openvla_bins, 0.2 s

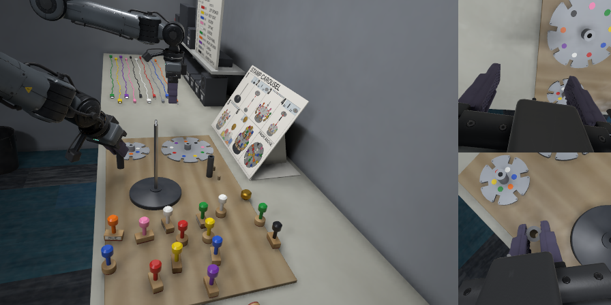R -307 -8 859, 10 43 90, 94 25 -22, 19. L -204 -206 1099, -11 87 48, 20 49 -85, 94. Base. Camera 537, 11 -87 -48

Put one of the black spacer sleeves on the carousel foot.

135 93 107 128 128 128 0 128 128 128 128 128 128 255 128 128 128
